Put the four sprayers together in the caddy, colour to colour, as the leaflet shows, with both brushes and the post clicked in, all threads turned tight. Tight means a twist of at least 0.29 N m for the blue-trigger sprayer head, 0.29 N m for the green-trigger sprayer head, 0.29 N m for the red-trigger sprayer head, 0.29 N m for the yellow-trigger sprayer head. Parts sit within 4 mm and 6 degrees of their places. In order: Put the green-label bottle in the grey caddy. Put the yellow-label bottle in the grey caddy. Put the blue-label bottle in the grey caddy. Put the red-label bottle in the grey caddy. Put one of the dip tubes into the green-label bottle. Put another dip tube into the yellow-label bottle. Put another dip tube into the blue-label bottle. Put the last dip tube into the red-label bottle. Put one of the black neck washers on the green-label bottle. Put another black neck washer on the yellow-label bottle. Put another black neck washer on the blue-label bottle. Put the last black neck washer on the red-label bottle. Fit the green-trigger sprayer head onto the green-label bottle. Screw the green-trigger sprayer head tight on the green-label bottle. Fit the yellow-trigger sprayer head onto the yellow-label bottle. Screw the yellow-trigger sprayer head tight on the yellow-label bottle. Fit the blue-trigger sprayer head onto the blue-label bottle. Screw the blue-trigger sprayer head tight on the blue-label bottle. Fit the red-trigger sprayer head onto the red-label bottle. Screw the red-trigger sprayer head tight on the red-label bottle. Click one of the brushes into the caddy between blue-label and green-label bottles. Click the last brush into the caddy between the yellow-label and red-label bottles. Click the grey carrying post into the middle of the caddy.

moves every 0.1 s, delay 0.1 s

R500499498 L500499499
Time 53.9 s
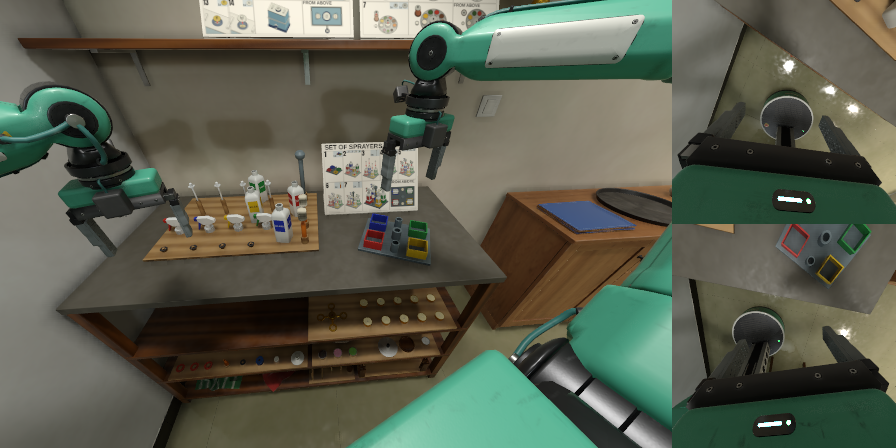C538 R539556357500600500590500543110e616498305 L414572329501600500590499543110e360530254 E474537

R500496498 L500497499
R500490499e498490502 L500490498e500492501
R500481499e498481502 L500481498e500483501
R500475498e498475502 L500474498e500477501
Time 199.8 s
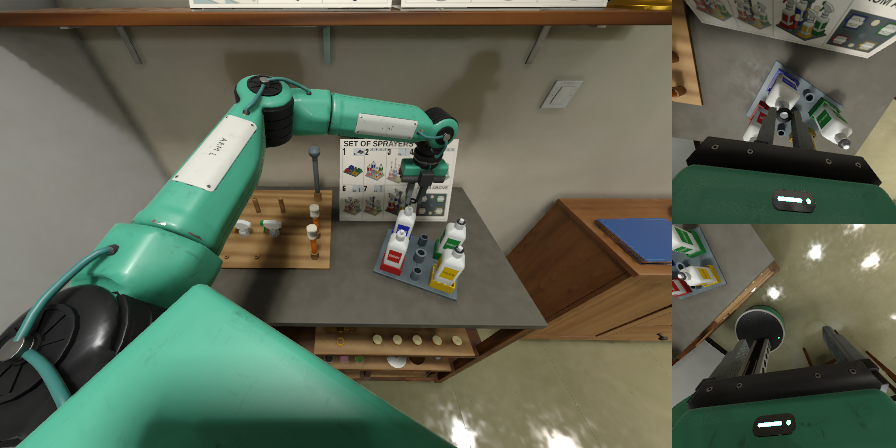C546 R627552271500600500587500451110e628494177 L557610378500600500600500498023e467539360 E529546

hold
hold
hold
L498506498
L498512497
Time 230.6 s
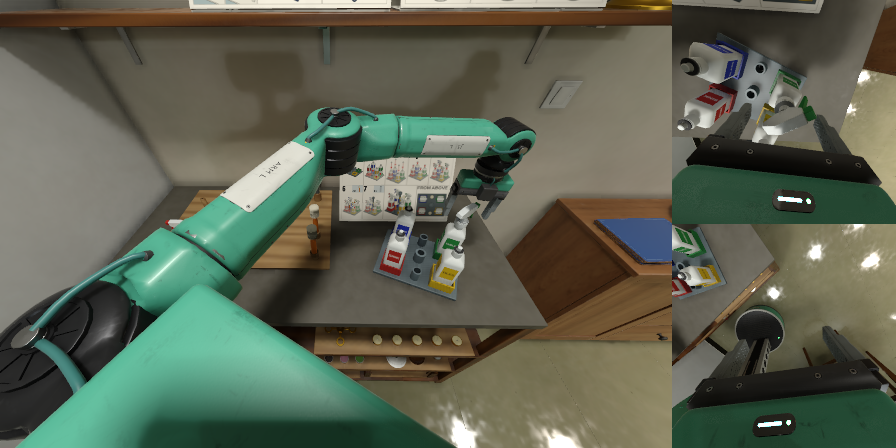C546 R627552271500600500587500451110e628494178 L590610364500600500600500496093e498548350 E529546

L498499500500438500500
L498499500500440500500e503494497
L498499500501440500500
L498498500501439499500
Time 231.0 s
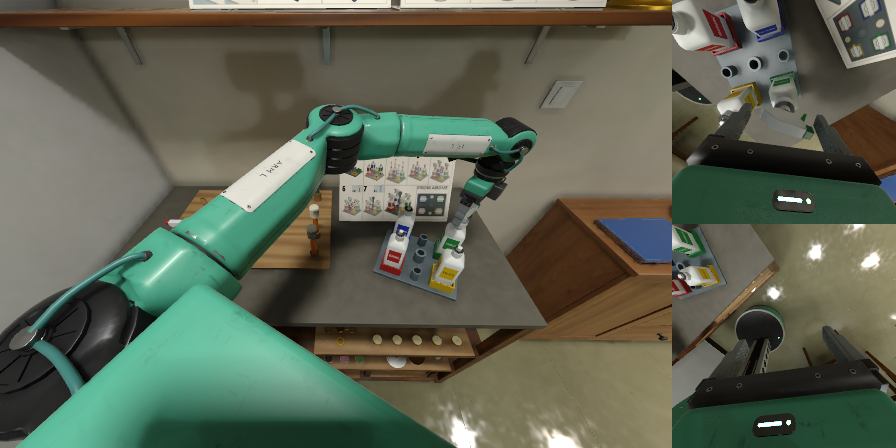C546 R627552271500600500587500451110e628494178 L590610364499600500568501574093e498546349 E529546

L498499499501439499500
L498499500500440500500
L499499499500440500500
L499499499500439500500
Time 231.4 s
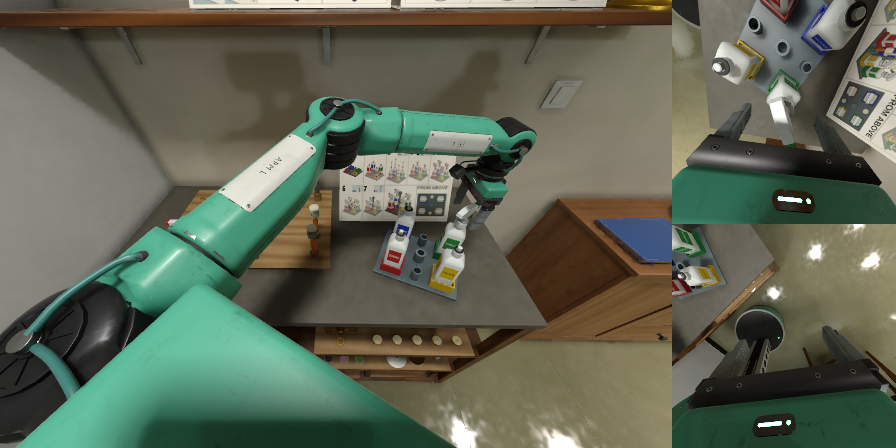C546 R627552271500600500587500451110e628494178 L590610364500600500487500599093e498544349 E529546

L499499499501439500500
L498499500501440500500
L498499499501439500500
L498499499500439500500
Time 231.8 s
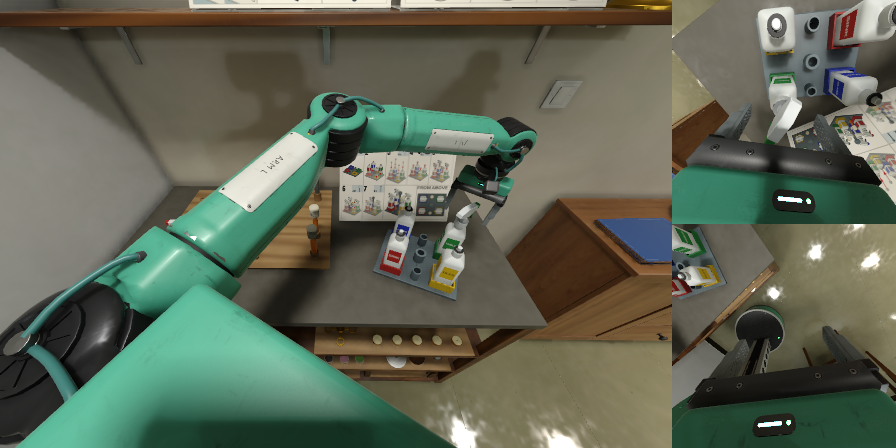C546 R627552271500600500587500451110e628494178 L590610364500600500416500554093e499542348 E529546

L499499499500439500500
L499498499500439500500e504492495
L498498499501439500500
L498499499501439500500
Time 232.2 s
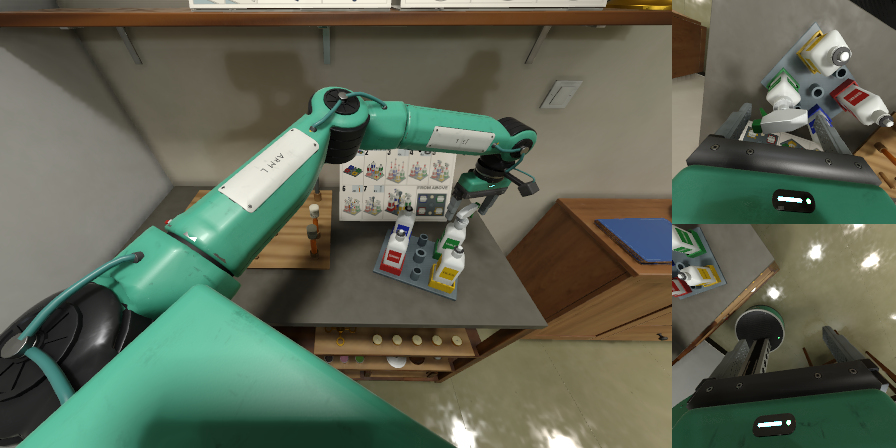C546 R627552271500600500587500451110e628494178 L590610364500600500405500470093e499539347 E529546

L498499500500440500500
L498499500500443500460
L498499500500464500460
L499499499500486500460
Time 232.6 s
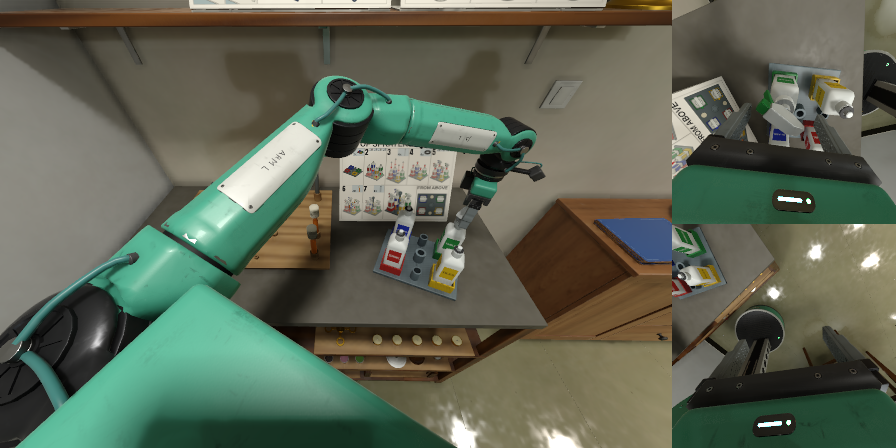C546 R627552271500600500587500451110e628494178 L590610364500600500461500408085e500536346 E529546

L499499499500498500460
L498499499500500500460
L498499500500500499490
L498499500500500499492
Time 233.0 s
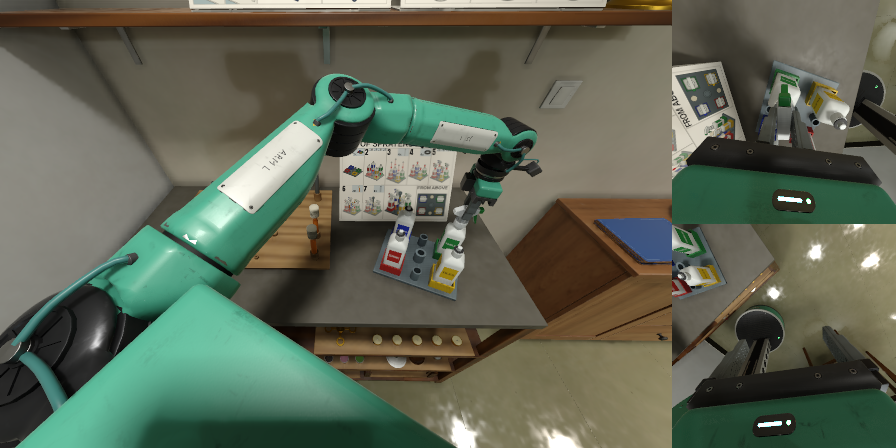C546 R627552271500600500587500451110e628494178 L590610364500600500473500404017e500536346 E529546

L498499500500500500491
L498499499500500500483
hold
hold
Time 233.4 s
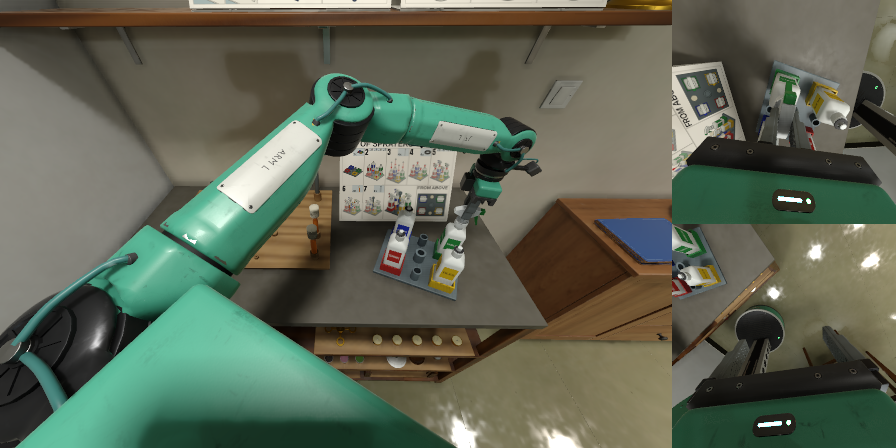C546 R627552271500600500587500451110e628494178 L590610364500600500473500404016e500536346 E529546

hold
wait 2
L499499499500525500500
L499499499500549500500
L498499500500561500500
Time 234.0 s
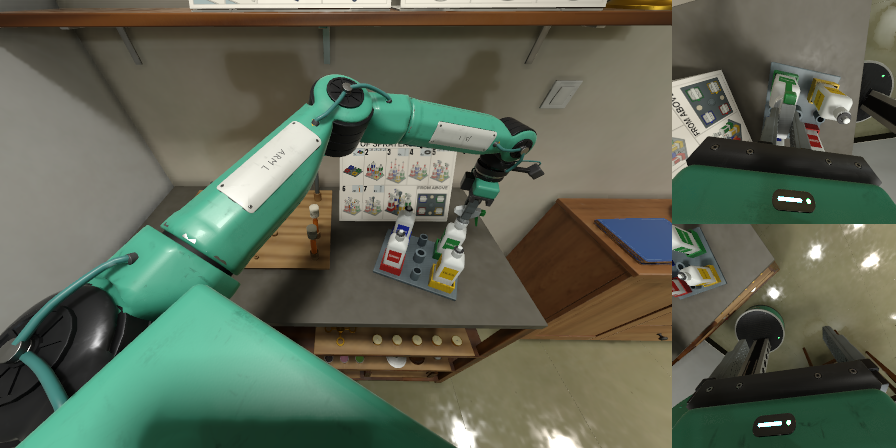C546 R627552271500600500587500451110e628494178 L590610364500600500452500412016e500536346 E529546

L498499500499560500500
L498499499499561500500
L498499499500561500500
L498499499500562501500
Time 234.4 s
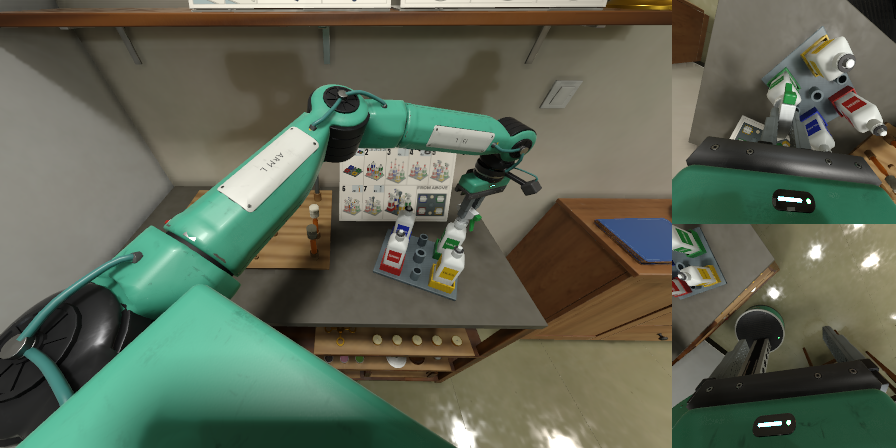C546 R627552271500600500587500451110e628494178 L590610364500600500402500481016e499539347 E529546

L497500499499560501500
L497500499499561501500
L498499499499561500500
L498499499500561500500
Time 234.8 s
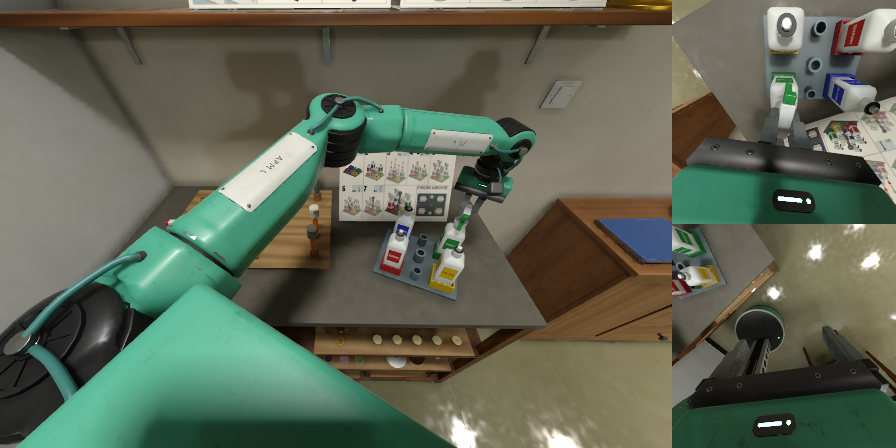C546 R627552271500600500587500451110e628494178 L590610364500600500422500563016e498543348 E529546

L497499499500561501500e502505499
L497499500500561501500
L497499500500561501500
L497500500500561501500
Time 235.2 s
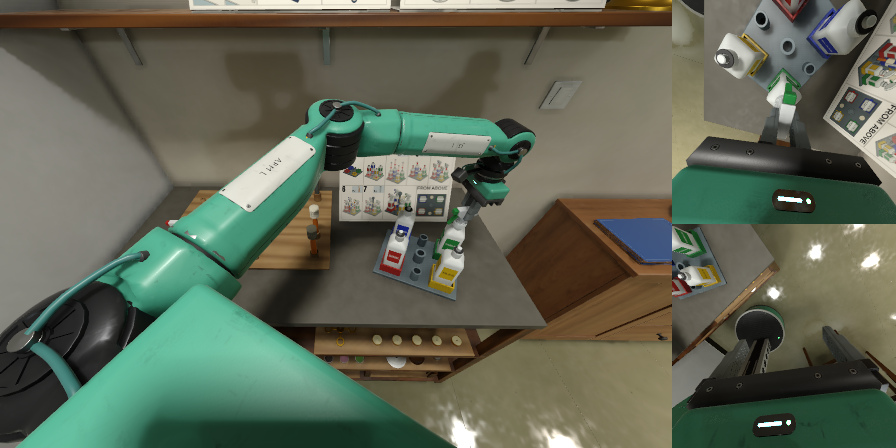C546 R627553271500600500587500451110e628494178 L590610364501600500499500600016e498545349 E529546

L497500500500561501500
L497500501501561501500
L497499501501561501500
L498499501501560501500
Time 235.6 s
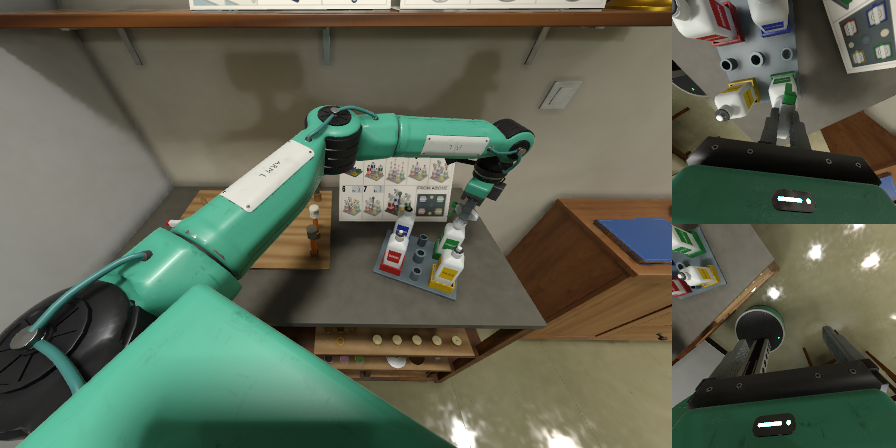C546 R627553271500600500587500451110e628494178 L590610364501600499576500565016e497547350 E529546

L498500501501561501500
L498500500501562501500
L498499499500561500500
L498499500500561500500e503501498
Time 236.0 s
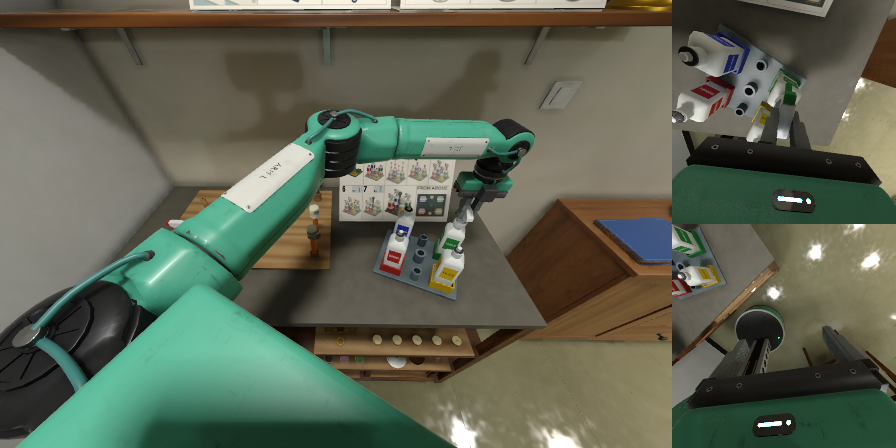C546 R627553271500600500587500451110e628494178 L590611364500600500599500483016e498549350 E529546

L498499500500561500500
L498499499500561500500
L498500499501557500511
L498499500501537500500
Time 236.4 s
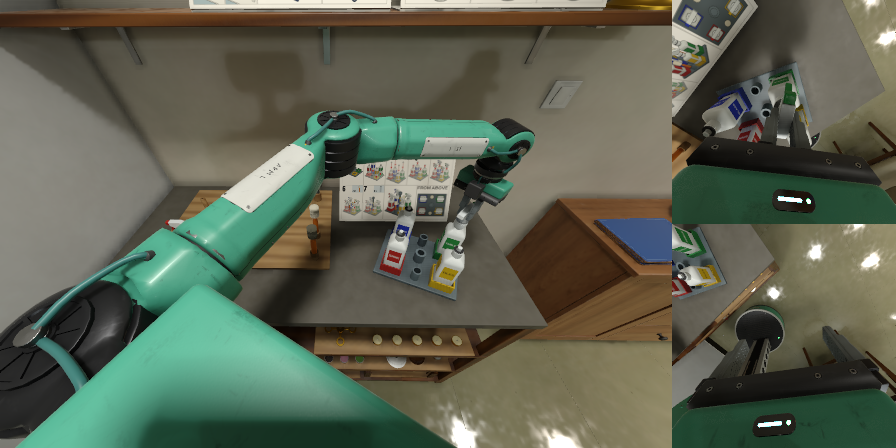C546 R627552271500600500587500451110e628494178 L590610364500600499551499414016e498550350 E529546

L499499500500515500500
L499499499
L499499499500496500540
L498499499500475500540
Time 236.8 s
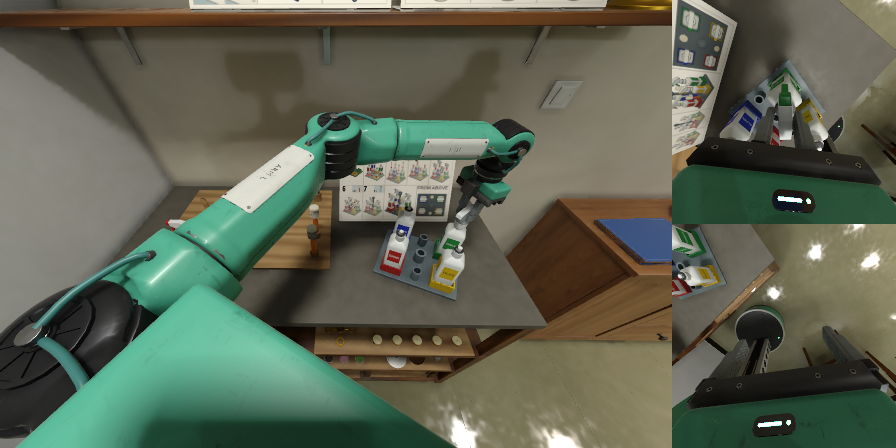C546 R627552271500600500587500451110e628494178 L590611364500600500531500405038e498550350 E529546

L498499499500453500540
L498499499501441500526
L499498500501439500500
L499498499500440500500
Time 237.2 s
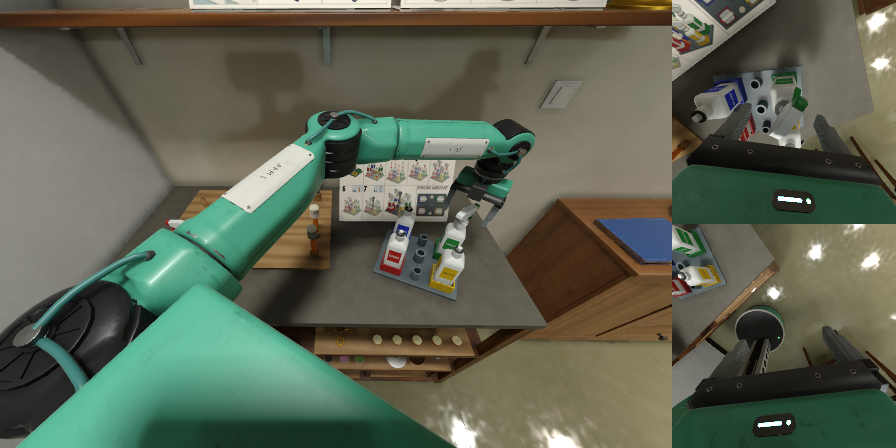C546 R627552271500600500587500451110e628494178 L590611364500600500583500444093e498550350 E529546

L498499500500440500500
L498500500500439500500e503494497
L498499500501439500500
L498498499501440500500
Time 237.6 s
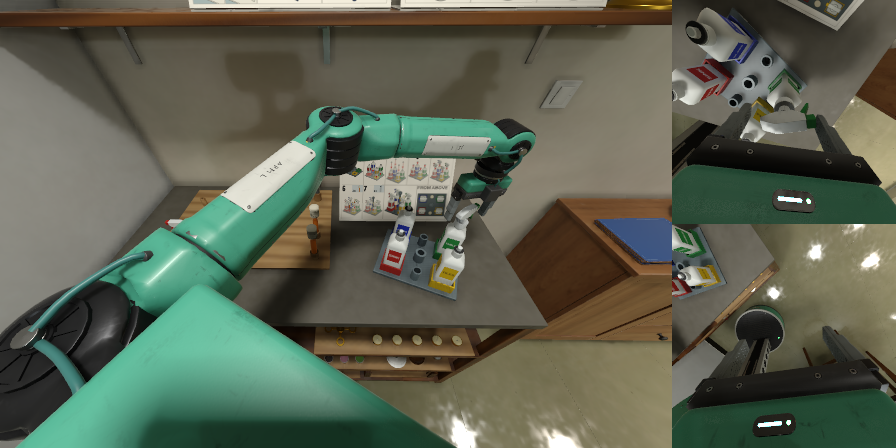C546 R627552271500600500587500451110e628494178 L590610364500600500596500527093e498547349 E529546

L498498499501439499500
L498500500500439499500
L498499500500439500500
L499499499500439500500
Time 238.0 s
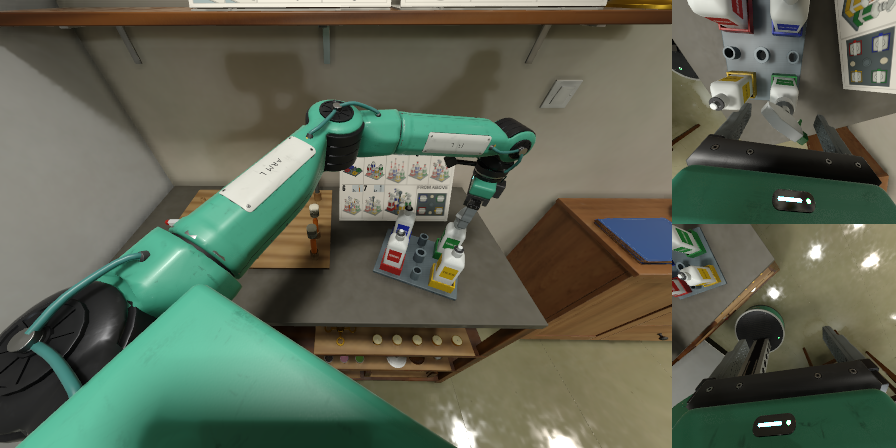C546 R627552271500600500587500451110e628494178 L590610364500600500541500591093e498545349 E529546

L499499499501440500500
L498499499501440500500
L498498499500439500500
L498499499500439500500
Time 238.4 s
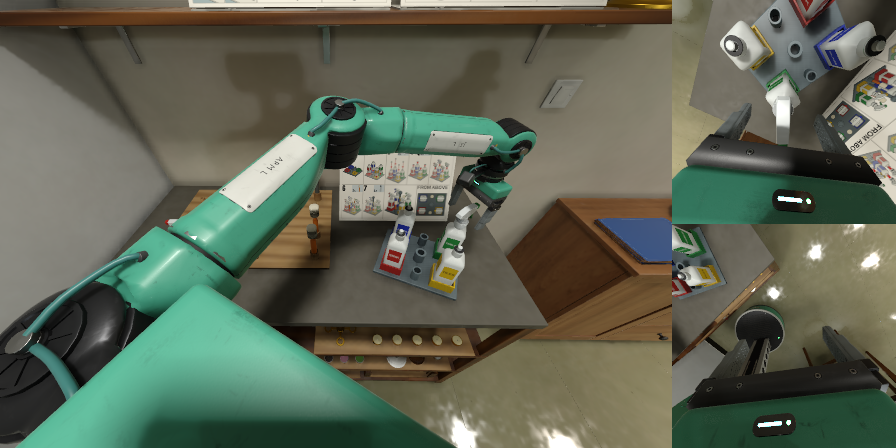C546 R627552271500600500587500451110e628494178 L590610364500600500456500590093e499544348 E529546

L498499500501439500500
L499499499501440500500
L499499499501439500500
L498499499500439500500
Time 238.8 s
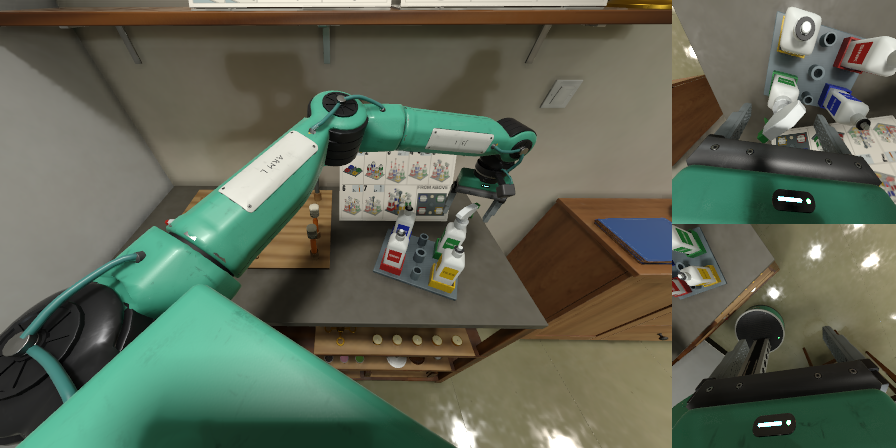C546 R627552271500600500587500451110e628494178 L590610364500600500403500524093e499542348 E529546

L498498500500440499500
L498499500501439500500
L498499499500440500500e506493496
L499499499500439500500
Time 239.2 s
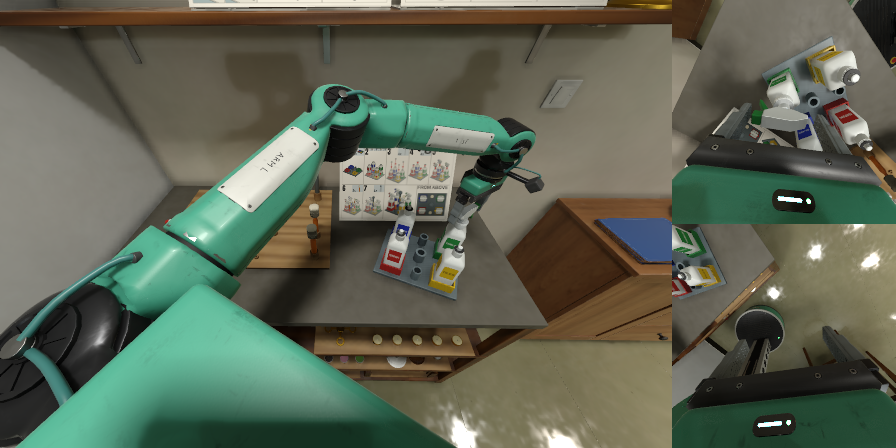C546 R627552271500600500587500451110e628494178 L590610364500600500419500441093e499539347 E529546

L499498500500443500460
L498500499500464500460
L498499499500486500460
L498499500500498500460
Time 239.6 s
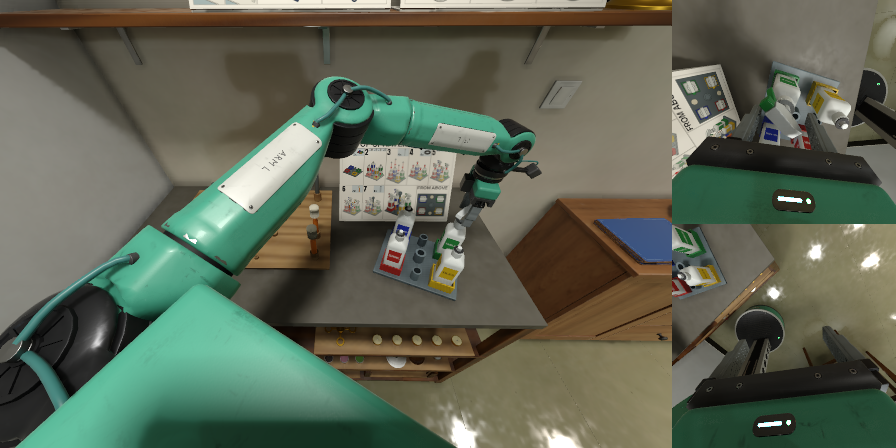C546 R627552271500600500587500451110e628494178 L590611364500600500471500404055e500537346 E529546

L498499500500500500460
L498499500500500500469
hold
hold
hold
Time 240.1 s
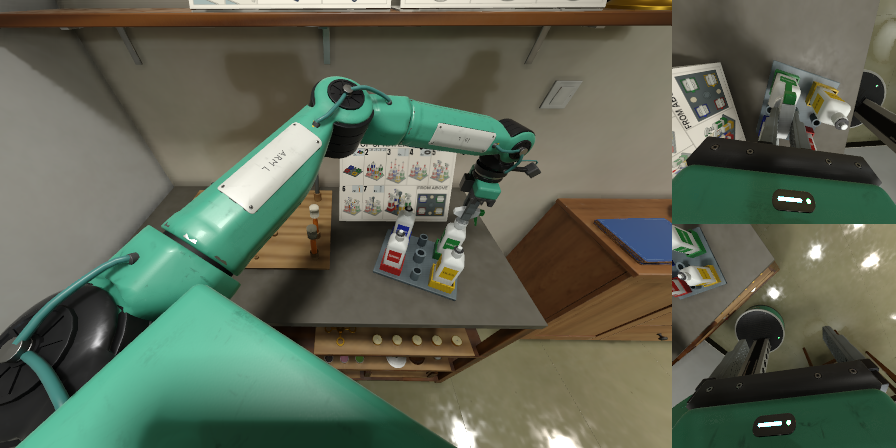C546 R627552271500600500587500451110e628494178 L590610364500600499472499404016e500537346 E529546

hold
L499499499500523500500
L499499499500546500500
L498499499500556500500
L498499499499557500500
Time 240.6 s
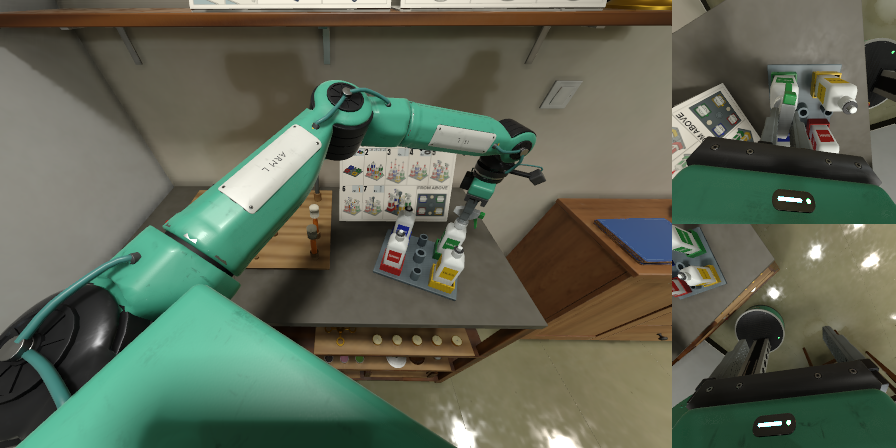C546 R627552271500600500587500451110e628494178 L590610364500600500436500423016e500538346 E529546

L498499499499557500500
L498499499499558500500
L497500499499558500500
L497500499499558500500
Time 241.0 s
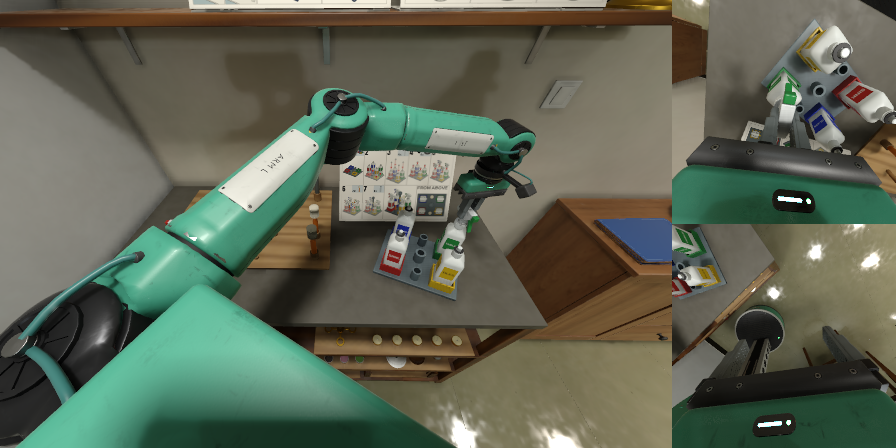C546 R627552271500600500587500451110e628494178 L590611364500600500400500495016e499541348 E529546

L498499499499557501500
L498499499499557501500
L498499499500557501500
L497499499500557500500
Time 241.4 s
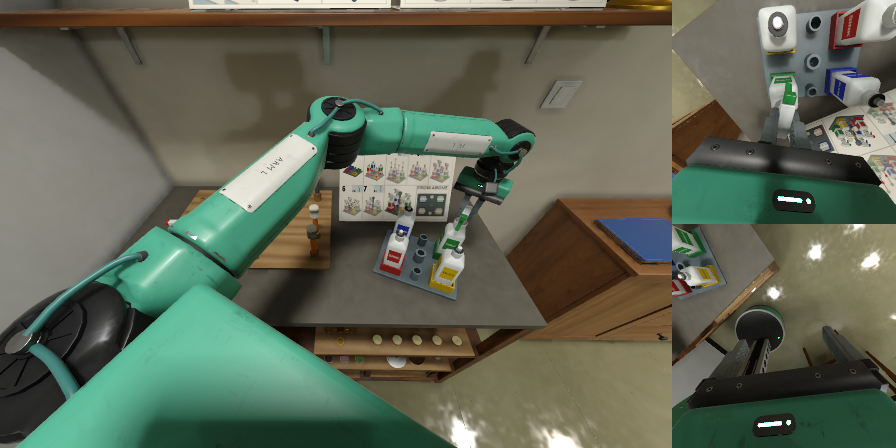C546 R627552271500600500587500451110e628494178 L590611364500600500428500570016e498544348 E529546

L497499499500557501500e503503498
L497500500500557501500
L497500500500558501500
L497499500500554501500
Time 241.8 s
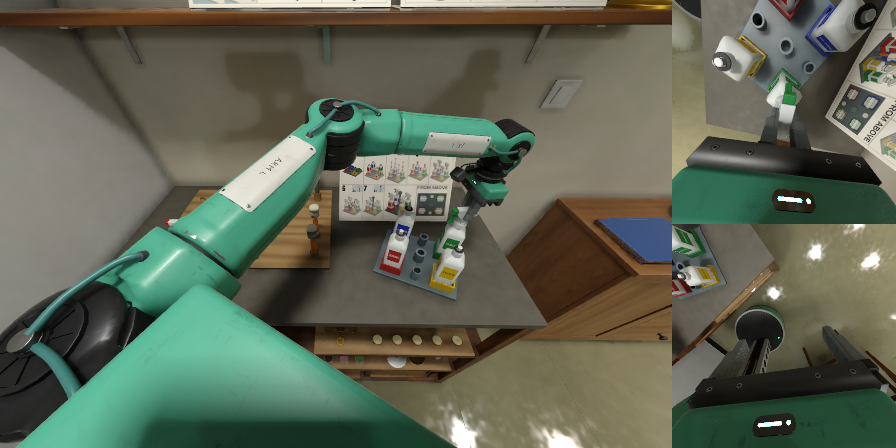C546 R627552271500600500587500451110e628494178 L590610364501600500502500600016e498545349 E529546

L497499501500535501500
hold
L497500500501504501500
hold
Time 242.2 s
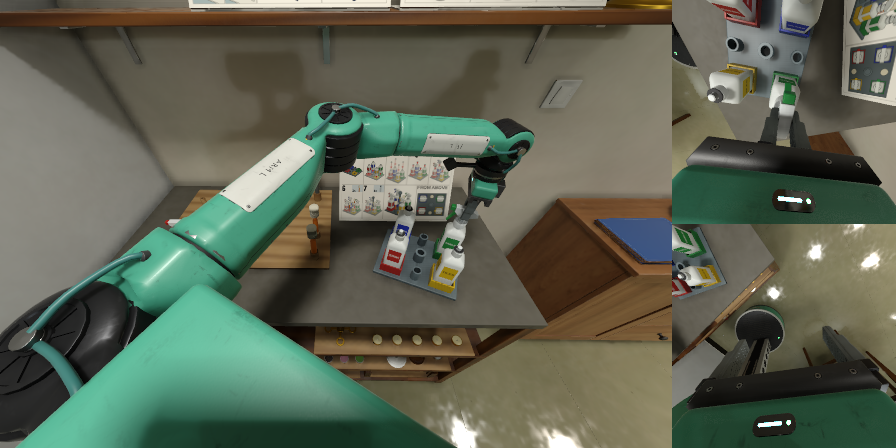C546 R627552271500600500587500451110e628494178 L590610364501600499540500592016e498546349 E529546

hold
L497500500500507501500
L497500500500511501500
hold
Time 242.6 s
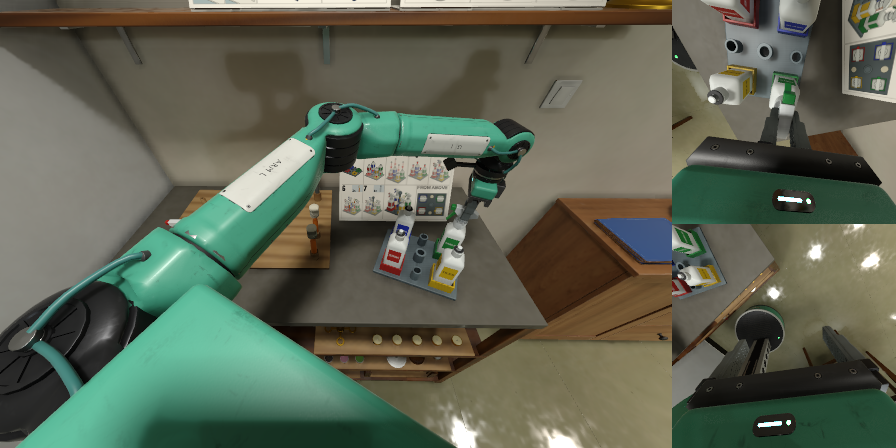C546 R627552271500600500587500451110e628494178 L590610364501600500544500590016e498546349 E529546

L497500500500505501500
hold
hold
L497500500500503501528
hold
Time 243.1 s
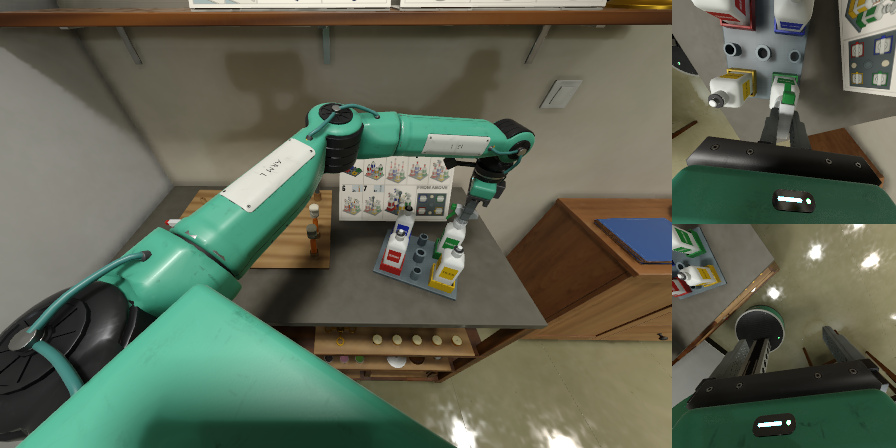C546 R627552271500600500587500451110e628494178 L590610364501600500548500588017e498546349 E529546

hold
hold
hold
hold
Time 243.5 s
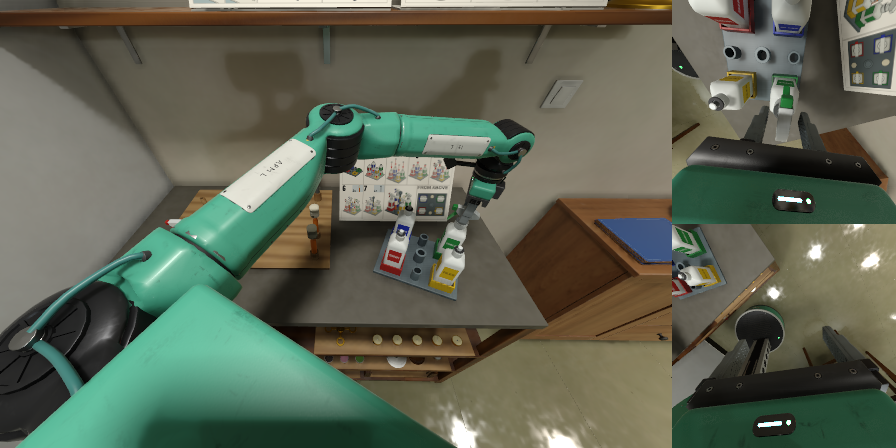C546 R627552271500600500587500451110e628494178 L590611364500600500550501587045e498547349 E529546

hold
hold
L498479500
L495462500
L479461502501498499500
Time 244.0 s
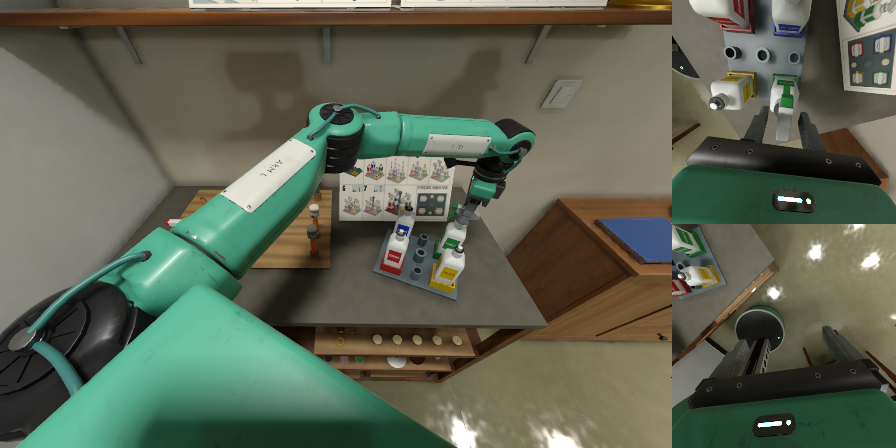C546 R627552271500600500587500451110e628494177 L590608364499600500550501587045e498545349 E529546

L460476503500497500500
L447489507500496500500
L442499508500495500500
L442505508500495500500e447497517
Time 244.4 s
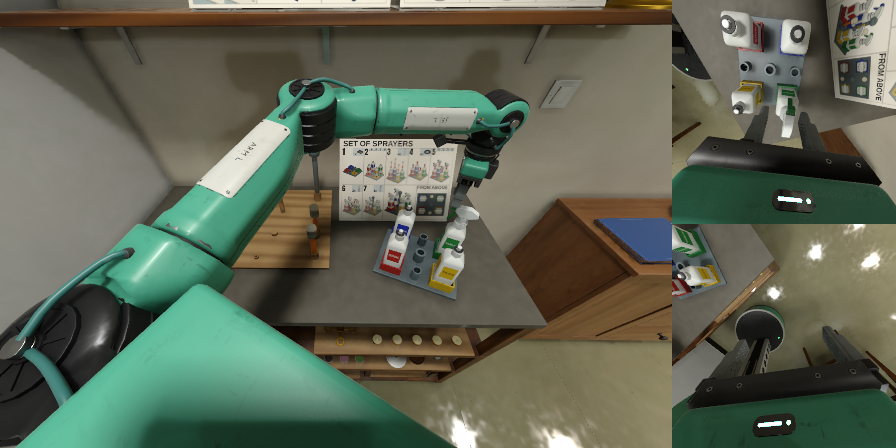C546 R627552271500600500587500451110e628494178 L577597366500600500547500588045e484538355 E529546

L443506507499495500500e448497513
L443507506499495501500
L443508506499496501500
L443507507500496500500
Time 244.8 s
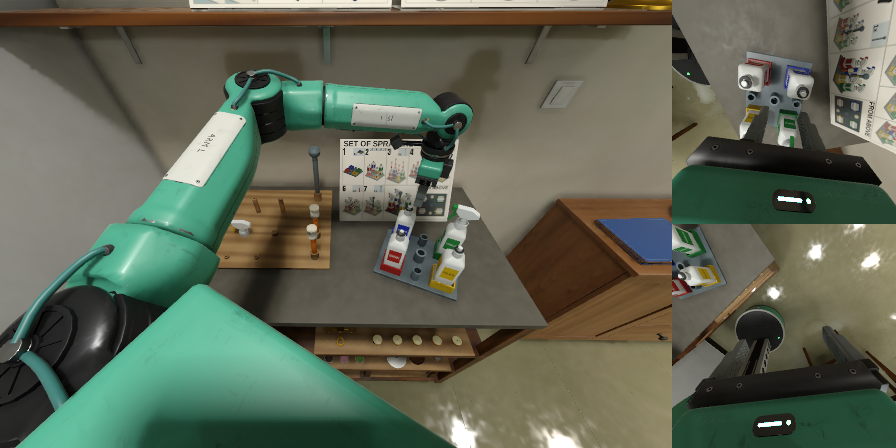C546 R627552271500600500587500451110e628494177 L554600369500600500540500592045e461537361 E529546

L442507507500495500500
L443507507500495500500
L443508507500495501500
L443508507500495501500e449504493
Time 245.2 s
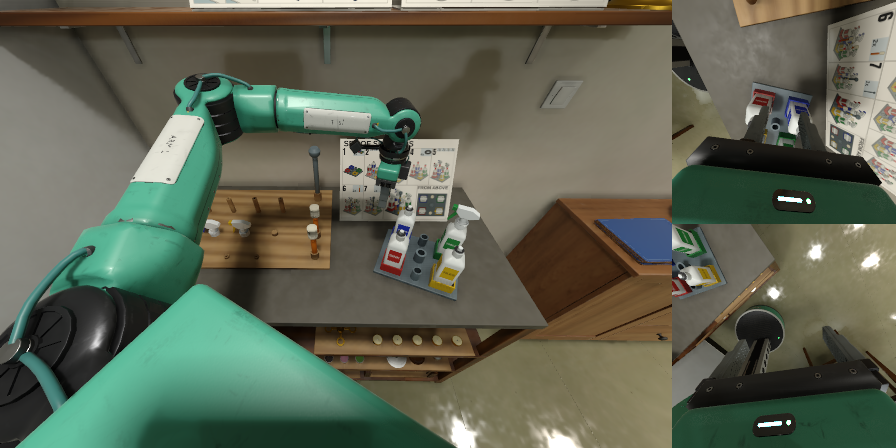C546 R627552271500600500587500451110e629494177 L531603372501600500534499594045e439539362 E529546

L443508507499495501500
L443507507499496500500
L443508507500496500500
L444507507500495500500
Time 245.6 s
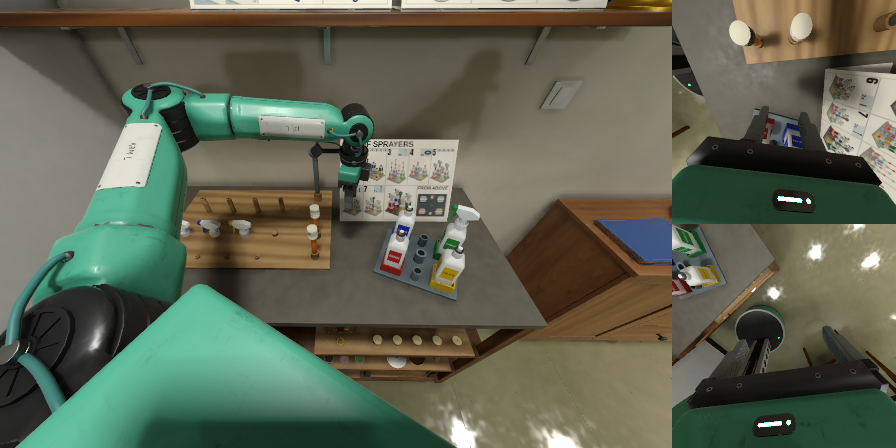C546 R627552271500600500587500451110e629494178 L508607375500600500528500596045e417542358 E529546

L444507506500495501500e454509480
L444507506500496501500e457508478
L444508506500496500500e459510476
L445508507500495500500e462510475
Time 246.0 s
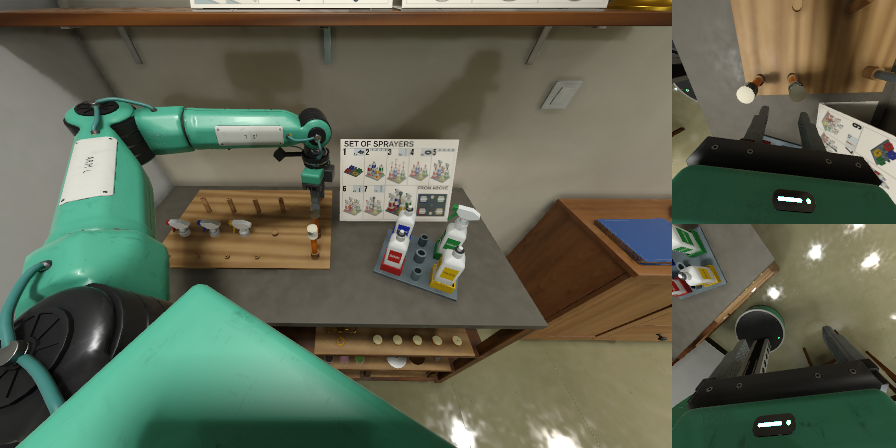C546 R628552271500600500587500451110e629494178 L484610378500600500522500598045e396546349 E529546

L445509507500495500500
L446511506500495500500
L445513506500495501500
L445514507500496501500
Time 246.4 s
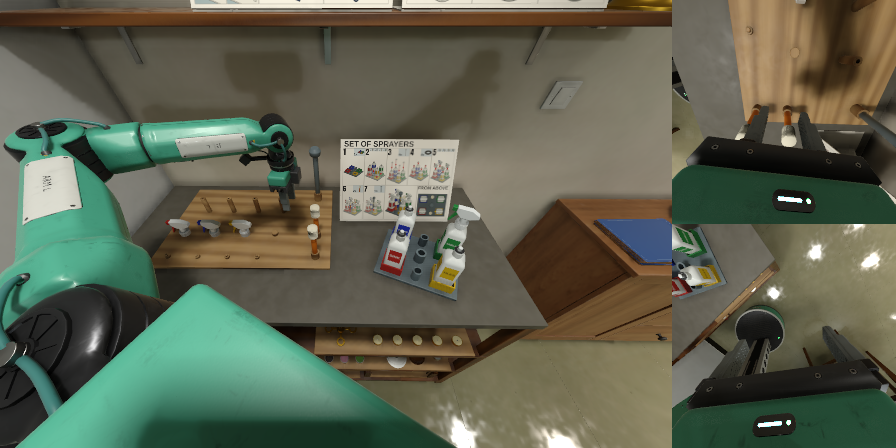C546 R628552271500600500587500451110e629494178 L462614381501600500515500599045e380551338 E529546

L446514507500496500500
L446514506500495500500
L447513505500495500500
L450513505500496500500
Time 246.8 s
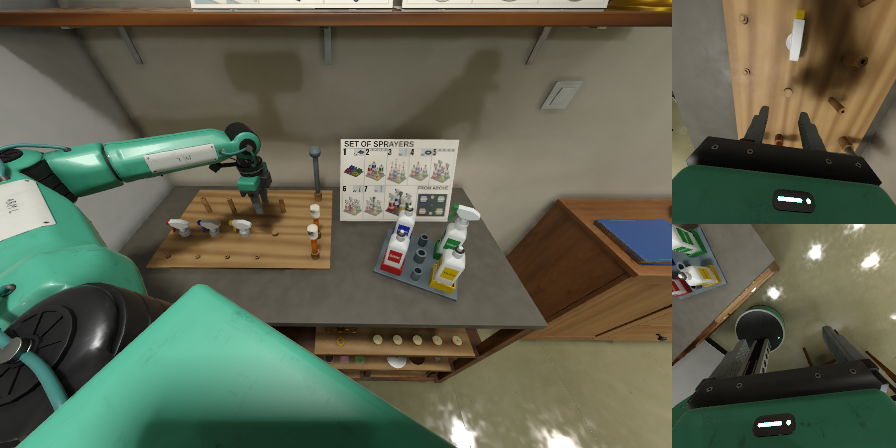C546 R628552271500600500587500451110e629494178 L439620384500600500508500600045e368556325 E529546

L455513505500497501500
L463515504500497501500
L472517503500497500500
L485514501
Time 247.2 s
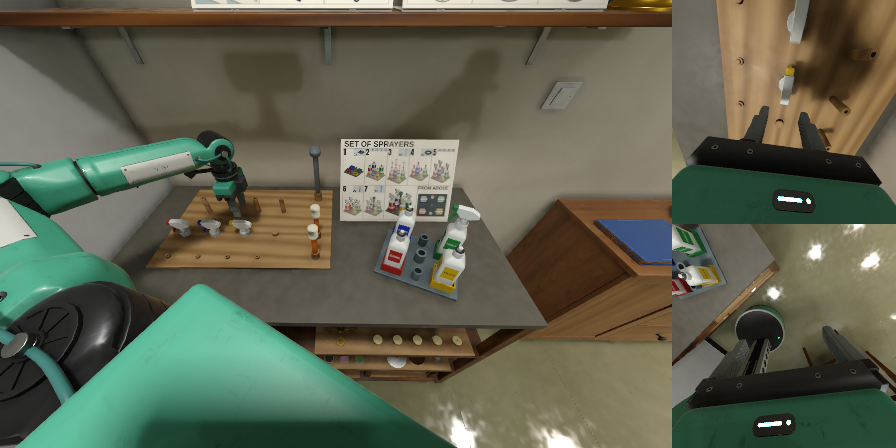C546 R628552271500600500587500451110e629494178 L420627387500600500503500600045e362559316 E529546

L495509500
L500504499
L501501499
hold
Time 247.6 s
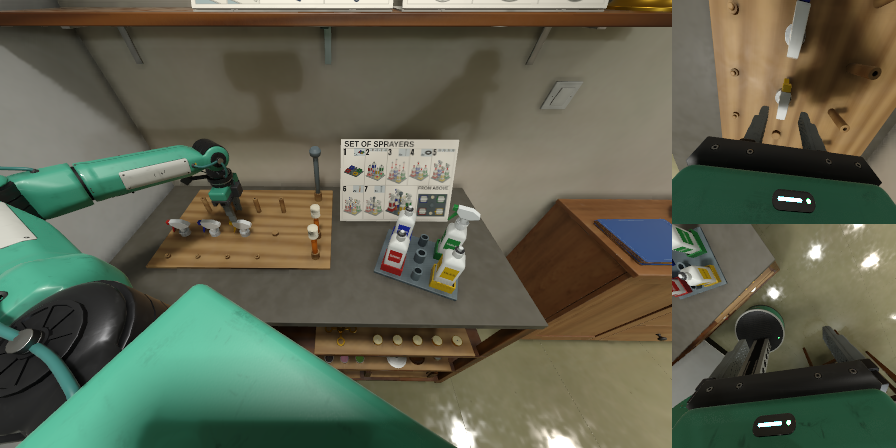C546 R628552271500600500587500451110e629494178 L416631388500600500502500600045e361559315 E529546

hold
hold
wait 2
L502499498
hold
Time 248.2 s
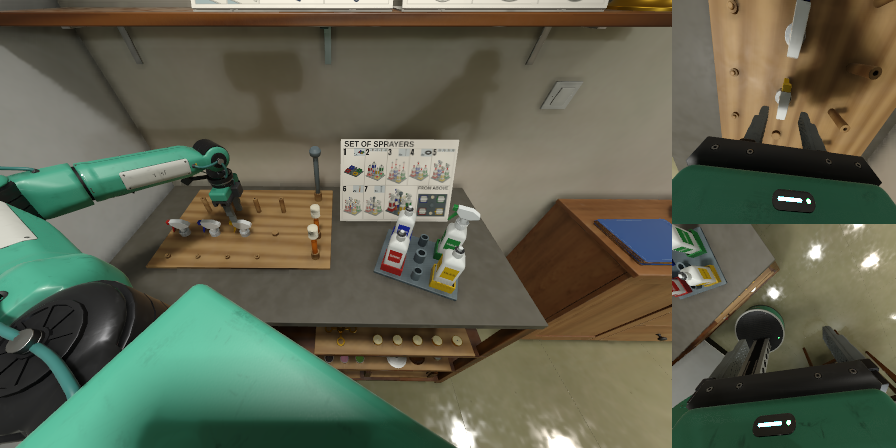C546 R628552271500600500587500451110e629494178 L416631388500600500502500600045e361559315 E529546

hold
L501499499
hold
hold
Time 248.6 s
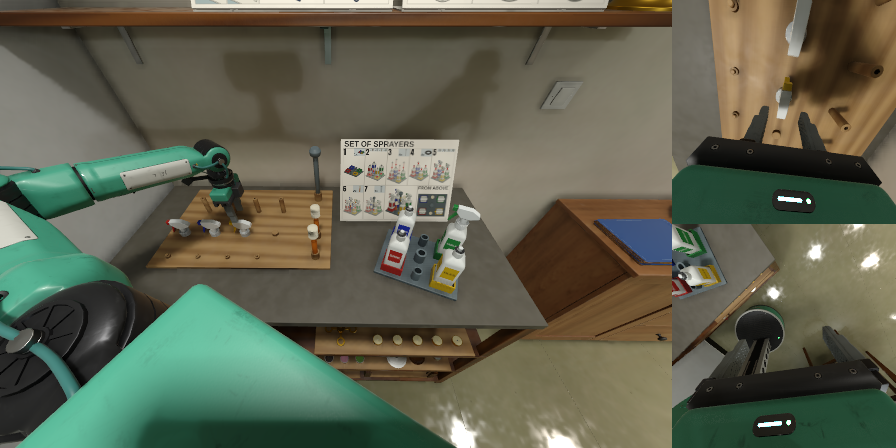C546 R628552271500600500587500451110e629494178 L417632387500600500502500600045e361559315 E529546

L500509499
L500524499
L500533499
L500531499
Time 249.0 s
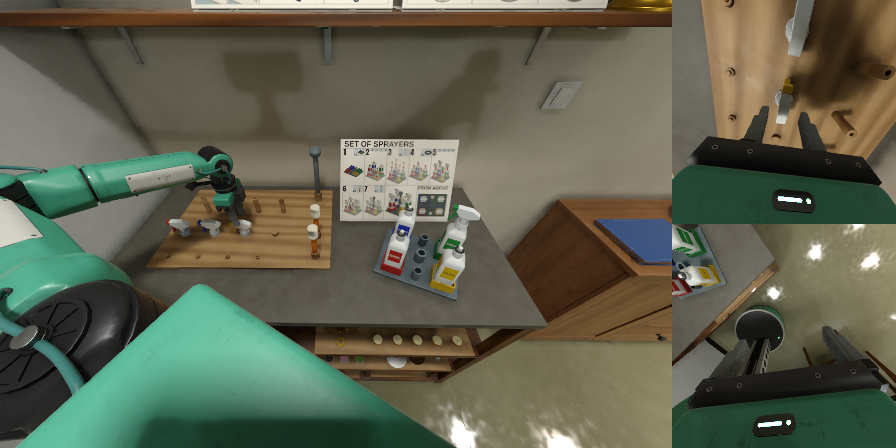C546 R628552271500600500587500451110e629494178 L417638388500600500502500600045e362559317 E529546

L500520498
L500508498
hold
hold
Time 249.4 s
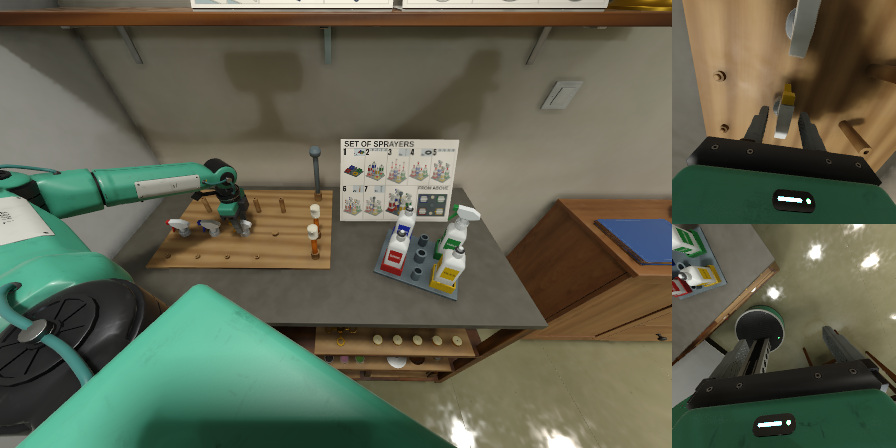C546 R628552271500600500587500451110e629494178 L417646387500600500502500600045e363559318 E529546

L500499499501500500460
L500499499500500500460
L500499499500500500460
hold
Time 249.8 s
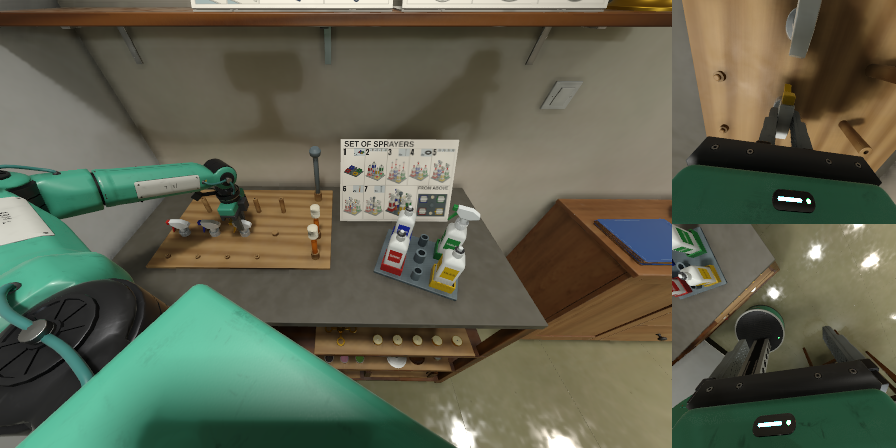C546 R628552271500600500587500451110e629494178 L417646387500600500502500600017e363559318 E529546

hold
hold
L500494499
L503487498500501500500
L514476495500507500500
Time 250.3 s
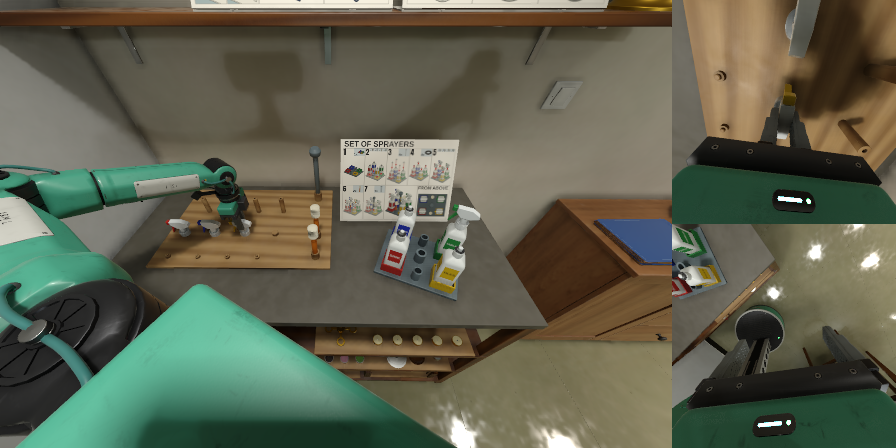C546 R628552271500600500587500451110e629494178 L417644387500600500502500600016e363559318 E529546

L527467491500514500500
L537464488500520500500
L543465486500522501500
Re500499502 L546466485500523500500e513492519
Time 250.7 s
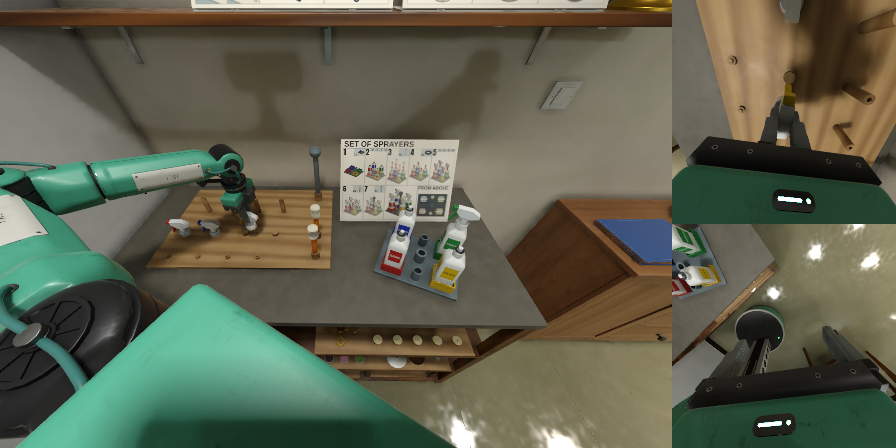C546 R628552271500600500587500451110e629494178 L429632384500600500523500597016e364559319 E529546

L546467485500524500500
L545467486500524500500
L545468485499524500500
L545467485499524500500
